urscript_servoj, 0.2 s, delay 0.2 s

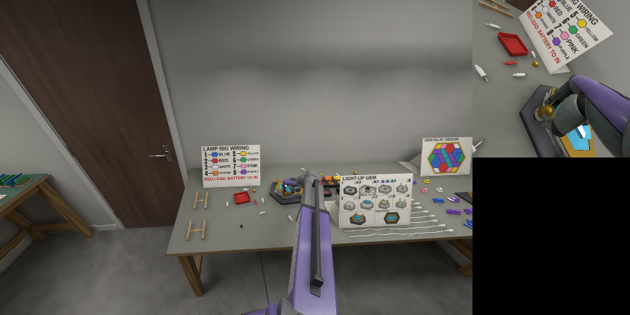R joints 36 85 146 34 -69 -69, 651 -305 949, 0 0 -100, 91 42 0, 18, tips 15 29 122, 24 63 123, 6 63 123, -8 28 65, -17 31 57. Torso joints 706. Base. Camera 42 151 1703, 80 -17 -57, -21 -98 0
servoj([0.6256, 1.4816, 0.146, 0.5995, -1.1971, -1.2000])
rq_move(205)
set_thumb([0.015, 0.029, 0.122])
set_index([0.024, 0.063, 0.123])
set_middle([0.006, 0.063, 0.123])
set_ring([-0.008, 0.028, 0.065])
set_little([-0.017, 0.031, 0.057])
set_torso([0.706])
set_base([0.000, 0.000, 0.0000])

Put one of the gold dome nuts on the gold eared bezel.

servoj([0.6258, 1.4707, 0.147, 0.6017, -1.1873, -1.2065])
rq_move(244)
set_thumb([0.017, 0.040, 0.118])
set_index([0.023, 0.057, 0.122])
set_middle([0.006, 0.059, 0.121])
set_ring([-0.008, 0.028, 0.063])
set_little([-0.016, 0.031, 0.057])
set_base([0.000, 0.000, 0.0003])
